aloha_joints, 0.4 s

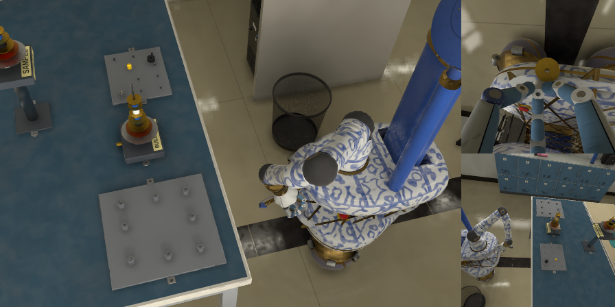R joints -47 62 -41 133 70 56 62, 247 74 295, -45 15 -88, -45 -89 8, 13, tips 0 -14 146, 13 7 146, -13 7 146. Torso joints 85. Base. Camera 769 948 2028, -16 -55 -82, -97 24 3
[-0.827, 1.077, -0.724, 2.324, 1.225, 0.970, 1.074, 0.09, 0.000, -0.014, 0.146, 0.013, 0.007, 0.146, -0.013, 0.007, 0.146, 0.085, 0.000, 0.000, 0.000]

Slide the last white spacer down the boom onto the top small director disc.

[-0.841, 1.048, -0.745, 2.336, 1.198, 0.978, 1.091, 0.00, 0.000, -0.007, 0.144, 0.006, 0.002, 0.142, -0.007, 0.003, 0.143, 0.085, 0.000, 0.000, 0.000]
